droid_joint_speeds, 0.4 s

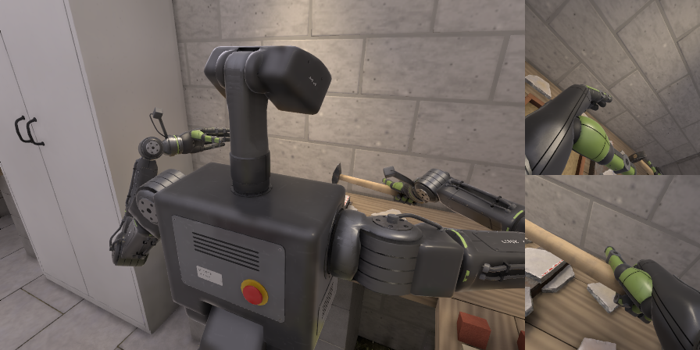R joints 78 64 -82 113 53 -44 65, 541 -200 119, 20 35 -92, 97 5 23, 0, tips 65 97 77, 21 34 65, 6 35 56, -11 33 52, -28 41 69. L joints 6 40 43 127 92 -68 74, 404 316 323, 35 -94 0, -93 -35 6, 96, tips 15 12 123, 21 -106 124, 4 -106 125, -13 -107 122, -28 -104 102. Torso joints 343. Base. Camera -377 -230 603, 81 42 -41, 45 -89 -2

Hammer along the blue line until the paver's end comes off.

[-0.01, 0.05, 0.09, 0.07, -0.05, 0.06, 0.14, 1.00, 0.000, 0.000, 0.000, 0.000, 0.000, 0.000, 0.000, 0.000, 0.000, 0.000, 0.000, 0.000, 0.000, 0.000, 0.000, 0.00, 0.00, 0.00, 0.00, 0.00, 0.00, 0.00, 0.00, 0.000, 0.000, 0.000, 0.000, 0.000, 0.000, 0.000, 0.000, 0.000, 0.000, 0.000, 0.000, 0.000, 0.000, 0.000, 0.000, 0.000, 0.000, 0.000]
